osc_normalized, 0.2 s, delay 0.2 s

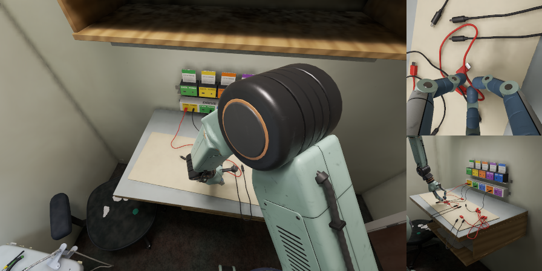R 392 205 879, 36 -26 -89, -85 30 -43, 10, tips 0 -23 147, 8 1 143, -7 1 143. Base. Head 8 50. Camera 46 221 1555, 64 9 -77, 14 -99 0

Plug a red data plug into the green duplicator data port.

[0.000, 0.005, 0.009, 0.007, 0.038, 0.226, 1.00, 0.000, 0.000, 0.000, 0.000, 0.000, 0.000, 0.000, 0.000, 0.000, 0.000, 0.000, 0.000, 0.000, 0.000]
